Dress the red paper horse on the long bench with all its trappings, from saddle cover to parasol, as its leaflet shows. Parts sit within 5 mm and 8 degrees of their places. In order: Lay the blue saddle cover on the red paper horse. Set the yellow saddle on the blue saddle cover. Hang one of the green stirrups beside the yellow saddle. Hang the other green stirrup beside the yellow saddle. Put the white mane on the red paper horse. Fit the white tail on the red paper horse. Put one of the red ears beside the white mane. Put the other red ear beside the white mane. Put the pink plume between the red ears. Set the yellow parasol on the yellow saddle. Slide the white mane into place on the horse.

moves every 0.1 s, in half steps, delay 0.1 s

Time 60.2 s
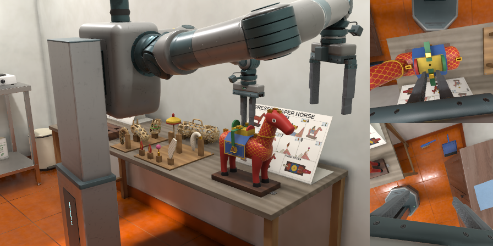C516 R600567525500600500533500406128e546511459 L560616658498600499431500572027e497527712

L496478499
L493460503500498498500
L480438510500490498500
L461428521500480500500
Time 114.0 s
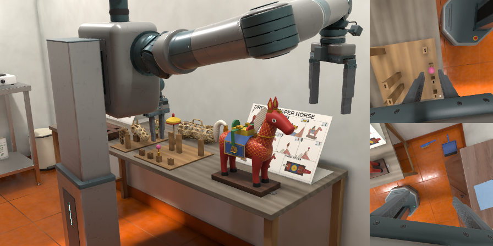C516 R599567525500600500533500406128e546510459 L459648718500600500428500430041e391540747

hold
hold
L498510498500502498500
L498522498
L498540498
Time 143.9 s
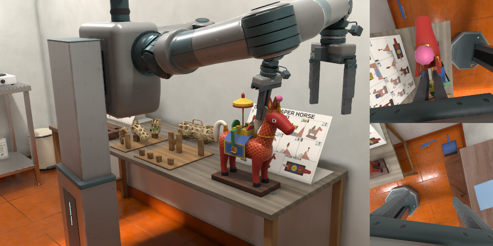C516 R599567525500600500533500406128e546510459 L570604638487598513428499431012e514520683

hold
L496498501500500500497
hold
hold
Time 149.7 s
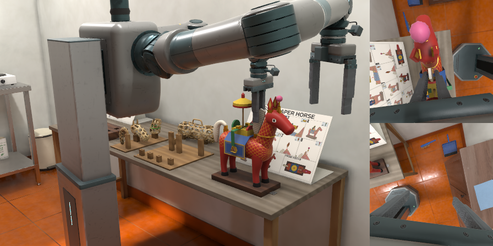C516 R599567525500600500533500406128e546510459 L568605640500600500428500430020e507519697

L498390502
L496374499500500500503
L493372505
L486374512500500500517
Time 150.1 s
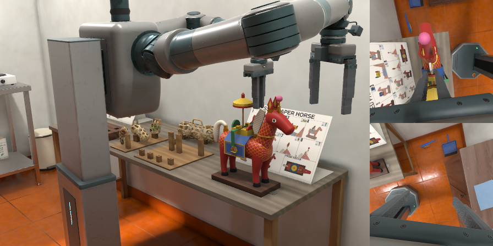C516 R599567525500600500533500406128e546510459 L568587640500600500428501430023e505508697

L467396534
L440430558500500500516
L420462581
L409480593500500502516
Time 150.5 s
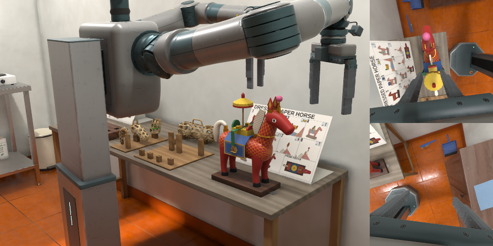C516 R599568525500600500533500406128e546510459 L564572644501600501428501430054e500501702

L407486596e419488586
L407490596500500502514
L407490592
L410490589500500502506
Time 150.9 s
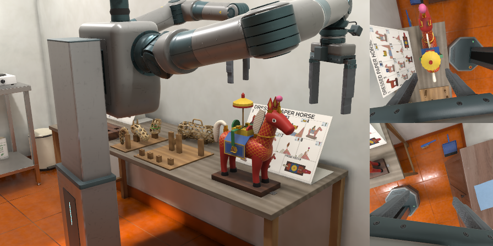C516 R599567525500600500533500406128e546510459 L547569662501600500428501430084e481498721

L422490577
L440494558
L463496536
hold
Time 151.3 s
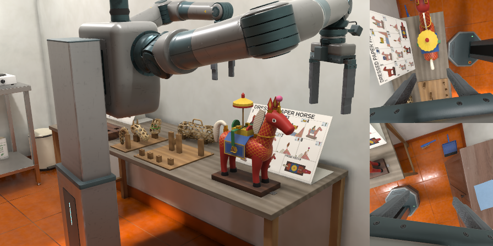C516 R599567525500600500533500406128e546510459 L535568674501600500428500430090e471499729

hold
hold
hold
hold
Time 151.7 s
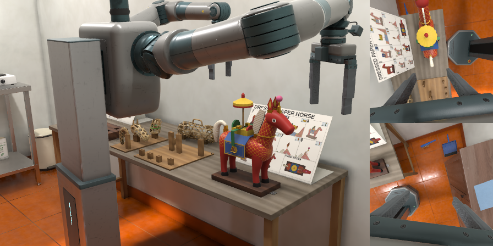C516 R599568525500600500533500406128e546510459 L534568675500600500428500430090e468499731

hold
L496498501
hold
hold
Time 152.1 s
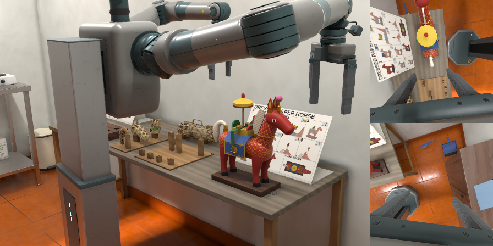C516 R599567525500600500533500406128e546510459 L533568676500600500428500430090e468499731

hold
hold
hold
hold
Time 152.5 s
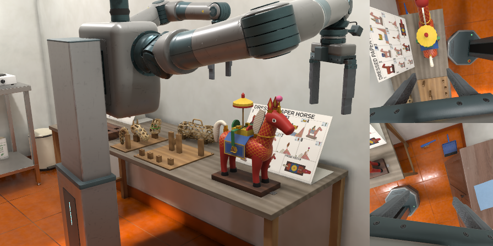C516 R599567525500600500533500406128e546510459 L533567676500600500428500430090e468499731

hold
hold
hold
hold
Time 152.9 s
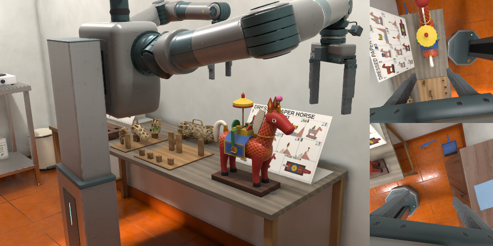C516 R599567525500600500533500406128e546510459 L533567676500600500428500430090e468499731

done
